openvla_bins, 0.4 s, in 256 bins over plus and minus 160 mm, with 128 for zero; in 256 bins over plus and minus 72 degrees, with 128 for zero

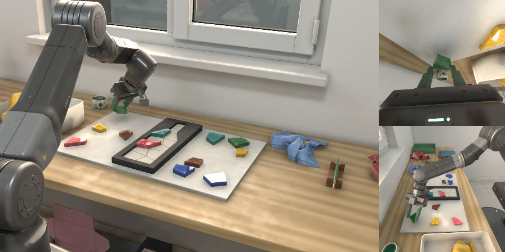R -245 -76 1488, -44 51 74, -75 25 -61, 43. Base. Camera 605, 3 -91 -41

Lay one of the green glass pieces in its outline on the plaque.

162 133 89 127 144 135 76 128 128 128
